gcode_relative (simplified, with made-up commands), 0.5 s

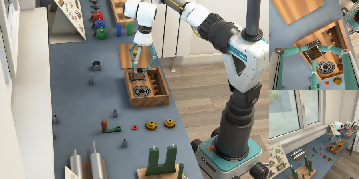R 423 -295 80, 14 5 -99, -13 99 3, 43, tips 0 -29 199, 21 13 198, -26 15 199. Base. Camera 1342 974 1287, -44 -62 -64, -83 56 3

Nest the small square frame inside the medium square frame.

G91 G1 X4.5 Y4.1 Z-18.5 A-2.7 B8.0 C-2.2 S28.5
